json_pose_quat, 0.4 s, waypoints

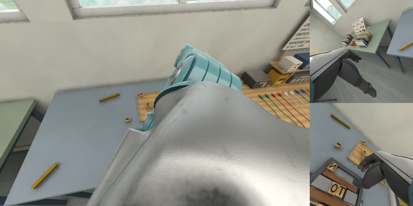R 188 -372 84, 0 0 -100, 41 -91 0, 36, tips 15 22 125, 24 72 125, 7 72 125. L 407 309 379, 0 0 -100, -100 0 0, 96, tips 15 12 123, 21 -106 124, 4 -106 125. Base. Head -70 51. Camera 48 -72 686, 22 -60 -77, -94 -34 0
{"right": {"position": [0.188, -0.372, 0.084], "rotation": [0.001, -0.977, -0.212, 0.001], "gripper": 0.036, "thumb": [0.015, 0.022, 0.125], "index": [0.024, 0.072, 0.125], "middle": [0.007, 0.072, 0.125]}, "left": {"position": [0.407, 0.309, 0.379], "rotation": [0.000, 0.707, -0.707, 0.000], "gripper": 0.096, "thumb": [0.015, 0.012, 0.123], "index": [0.021, -0.106, 0.124], "middle": [0.004, -0.106, 0.125]}, "base": [0.000, 0.000, 0.000], "head": [-1.219, 0.883]}

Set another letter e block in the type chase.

{"right": {"position": [0.232, -0.478, 0.086], "rotation": [0.000, -0.989, -0.151, 0.001], "middle": [0.007, 0.073, 0.125]}, "left": {"position": [0.407, 0.309, 0.380]}}
